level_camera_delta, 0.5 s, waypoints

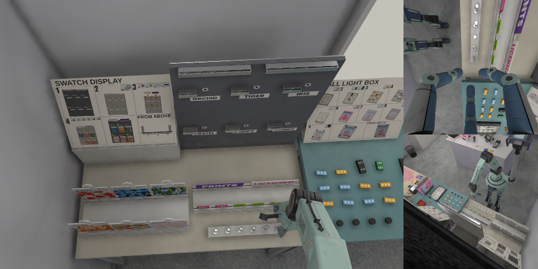R 277 1162 207, -1 100 -1, 43 1 90, 35, tips 0 -26 147, 22 13 146, -22 13 147. Base. Camera 1425, 0 91 41, 100 0 0

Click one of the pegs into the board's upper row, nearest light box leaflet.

R528659513500563499501t500500500i500500500m500501499 B500500500
